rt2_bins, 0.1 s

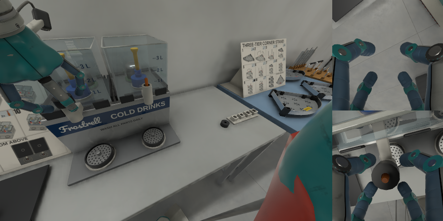R 425 -3 978, 30 -7 -95, -92 -29 -27, 43, tips 0 -28 124, 28 0 123, 0 28 123, -28 0 123. L 272 429 943, 1 0 -100, 0 -100 0, 45, tips 0 30 123, 29 0 123, 0 -29 123, -29 0 123. Base. Head -38 40. Camera 143 -52 1107, 60 -47 -64, -62 -79 0

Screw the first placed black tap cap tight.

0 128 128 129 116 132 167 168 128 128 128 128 128 128 128 128 128 128 128 128 128 128 128 128 128 128 162 128 128 128 128 128 128 128 128 128 128 128 128 128 128 128 128 128
